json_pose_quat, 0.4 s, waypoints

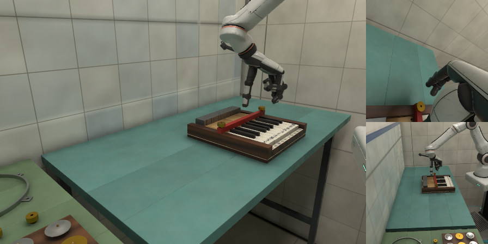R 471 -258 112, -3 -3 -100, -76 -65 4, 103, tips 21 -2 179, 27 133 181, 6 111 174, -14 57 94, -30 56 85. Base. Camera 346 758 350, 39 -86 -31, -91 -41 -1
{"arm": {"position": [0.471, -0.258, 0.112], "rotation": [0.017, 0.907, -0.420, -0.007], "gripper": 0.103, "thumb": [0.021, -0.002, 0.179], "index": [0.027, 0.133, 0.181], "middle": [0.006, 0.111, 0.174], "ring": [-0.014, 0.057, 0.094], "little": [-0.030, 0.056, 0.085]}, "base": [0.000, 0.000, 0.000]}

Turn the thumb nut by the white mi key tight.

{"arm": {"gripper": 0.136, "thumb": [0.021, -0.013, 0.176], "index": [0.034, 0.147, 0.178], "middle": [0.009, 0.148, 0.178]}}
